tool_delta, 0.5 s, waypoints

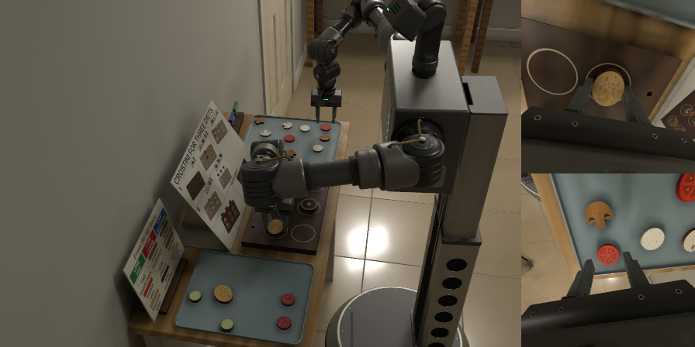R 177 1300 1819, 0 100 0, -99 0 11, 47. L -23 1307 1280, 0 100 0, -98 0 21, 48. Base. Camera 1346, -3 65 76, 100 5 0

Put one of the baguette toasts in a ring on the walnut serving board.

R500500500 L500500502500500500507 B500500500
